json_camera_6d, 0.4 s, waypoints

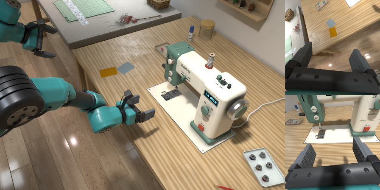R 5 45 989, 81 -26 53, 58 51 -64, 94. L -363 -207 992, 67 14 73, 0 98 -19, 94. Camera 1620, 3 -70 -71
{"right": {"position": [0.005, 0.045, 0.989], "rotation": [0.109, -0.821, -0.560, 0.580, 0.510, -0.636], "gripper": 0.094}, "left": {"position": [-0.363, -0.207, 0.992], "rotation": [0.744, -0.122, -0.656, -0.002, 0.983, -0.185], "gripper": 0.094}}

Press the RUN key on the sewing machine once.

{"right": {"position": [0.098, 0.002, 1.058], "rotation": [0.075, -0.731, -0.678, 0.514, 0.611, -0.602], "gripper": 0.094}, "left": {"position": [-0.363, -0.207, 0.992], "rotation": [0.744, -0.122, -0.657, -0.002, 0.983, -0.186], "gripper": 0.094}}
